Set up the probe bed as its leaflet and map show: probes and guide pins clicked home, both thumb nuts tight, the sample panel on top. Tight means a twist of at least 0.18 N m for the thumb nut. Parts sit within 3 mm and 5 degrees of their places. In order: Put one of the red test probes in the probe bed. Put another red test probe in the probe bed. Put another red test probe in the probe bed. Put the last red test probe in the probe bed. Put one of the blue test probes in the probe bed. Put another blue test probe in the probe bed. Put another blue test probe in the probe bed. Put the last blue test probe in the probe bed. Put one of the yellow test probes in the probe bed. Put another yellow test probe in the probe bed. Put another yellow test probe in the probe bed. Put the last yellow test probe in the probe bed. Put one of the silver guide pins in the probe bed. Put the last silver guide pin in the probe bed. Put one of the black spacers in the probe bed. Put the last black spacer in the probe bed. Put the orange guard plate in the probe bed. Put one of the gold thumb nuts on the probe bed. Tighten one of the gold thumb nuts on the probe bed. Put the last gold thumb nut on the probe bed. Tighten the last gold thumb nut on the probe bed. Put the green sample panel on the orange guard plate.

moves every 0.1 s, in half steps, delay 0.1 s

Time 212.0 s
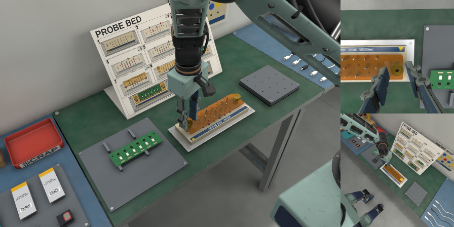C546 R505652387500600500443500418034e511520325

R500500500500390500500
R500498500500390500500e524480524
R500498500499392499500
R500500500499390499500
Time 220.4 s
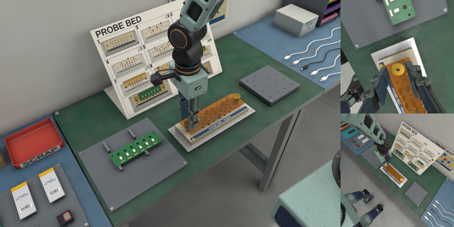C546 R505652387500600500442500581034e542508358

R500510500500390500500
R500508500499388501500e523512529
R500506500497390500500e523512529
R500506500499394499500
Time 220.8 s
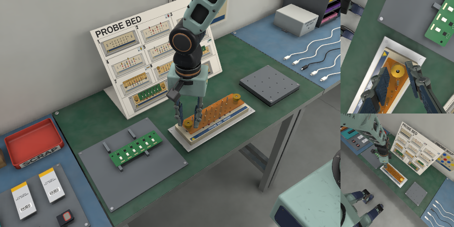C546 R505653387500600500401500510034e548510365

R499504501500416500500
R500500500500446500483
R501500499500472500500
hold
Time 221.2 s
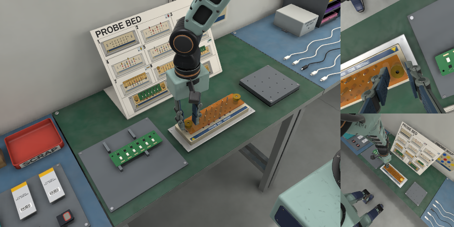C546 R505654387501600500410501456030e552512370

hold
hold
R500500500500502500493
R500500500500506500504
R500500500500528500500
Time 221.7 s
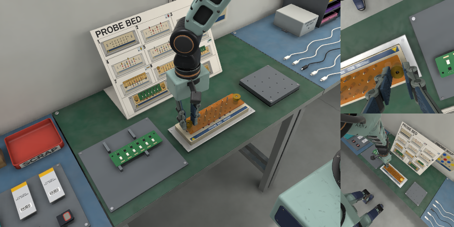C546 R505654387500600500411500455023e552512370

R500500500500556500500
R500500500501584501500
R500500500501604501500
R500500500500612500500
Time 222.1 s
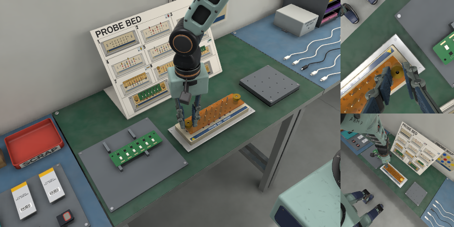C546 R505654387500600500400500493023e549511367

R501500501500610500500
R503500500501612499500
R503500500501612499500
R503500500501610499500
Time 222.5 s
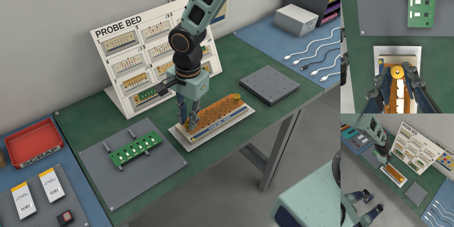C546 R504654387500600500430500571023e543509361

R504500498501610499500
R504500498501610499500e466500466
R504500498501614499500
R506500497501614499500
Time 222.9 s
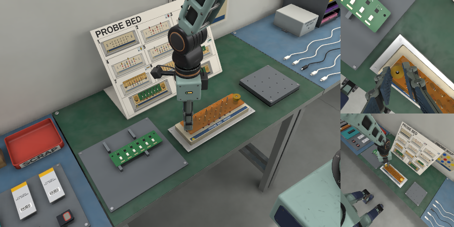C546 R504654387499600500507500600023e537509355

R504500496501612499500
R504500496499610499500
R504500496499610499500
R503500494499614499500
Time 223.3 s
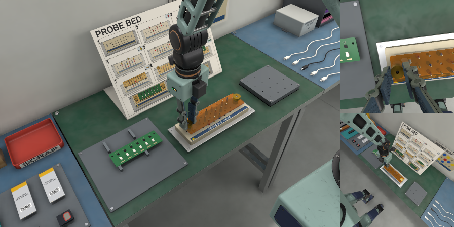C546 R504654388499600500580500560023e531510349

R503500494499614499500e464512462
R503500494499612499500
R503500494499612499500
R500500494500612500500
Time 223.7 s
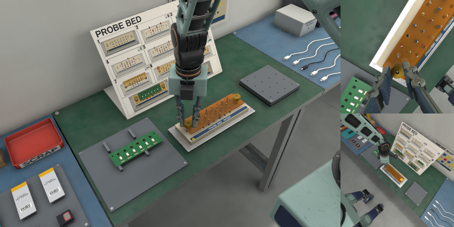C546 R505654388499600500598501478023e524512342

R500500494500606500500
R500500494499580499500
R498500496499554499500
R498500496500528500500
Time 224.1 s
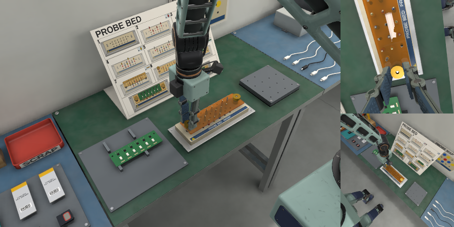C546 R505654388500600500556500417023e519515335

hold
hold
R498500496500498500514
R498500496500498500511
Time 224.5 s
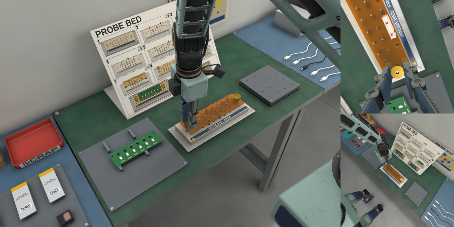C546 R505654388500600500544500410023e518515334

hold
hold
R500500500499494499500
R500498500499470499500
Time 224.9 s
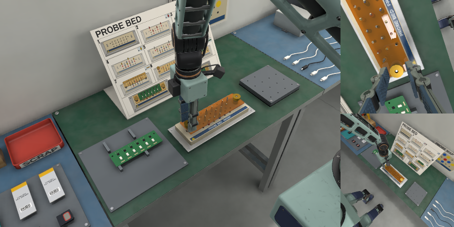C546 R505654387500600501545501411034e518515334

R500496500500444500500
R501492501500416500500
R501490499500396500500e528480520
R500490500500390500500e531482523
